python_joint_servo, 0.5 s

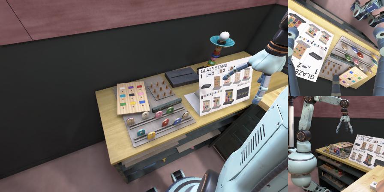R joints 59 4 99 7 73 -151, 228 -350 340, 0 0 -100, 0 100 0, 142, tips 0 -82 147, 71 41 147, -71 41 147. Torso joints 270. Base. Camera 45 181 697, 61 -25 -75, -38 -92 0
arm.servo_j([1.029, 0.070, 1.730, 0.128, 1.269, -2.634])
arm.gripper.move(0.142)
arm.move_thumb(0.000, -0.082, 0.147)
arm.move_index(0.071, 0.041, 0.147)
arm.move_middle(-0.071, 0.041, 0.147)
torso.move(0.270)
base.move(0.000, 0.000, 0.000)

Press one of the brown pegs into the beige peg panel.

arm.servo_j([1.029, 0.072, 1.729, 0.128, 1.269, -2.634])
base.move(0.001, 0.041, -0.011)
